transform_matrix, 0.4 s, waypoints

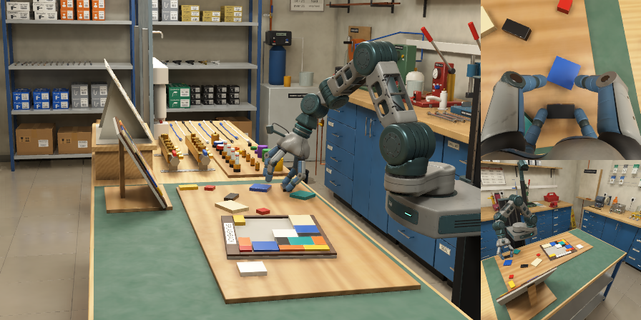R 444 -273 49, 42 -7 -90, -74 -60 -30, 80, tips 0 -47 157, 46 0 157, 0 52 158, -52 0 158. Base. Camera 1061 1698 563, -24 -95 -22, -97 24 1
matrix: 0.521 -0.742 0.423 0.444 -0.797 -0.600 -0.070 -0.273 0.306 -0.300 -0.904 0.049; gripper: 0.080; thumb: 0.000 -0.047 0.157; index: 0.046 0.000 0.157; middle: 0.000 0.052 0.158; ring: -0.052 0.000 0.158
base: 0.000 0.000 0.000

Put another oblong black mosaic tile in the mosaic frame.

matrix: 0.518 -0.740 0.428 0.462 -0.798 -0.599 -0.070 -0.245 0.309 -0.305 -0.901 0.080; gripper: 0.065; index: 0.048 0.000 0.157; middle: 0.000 0.042 0.157; ring: -0.043 0.000 0.157
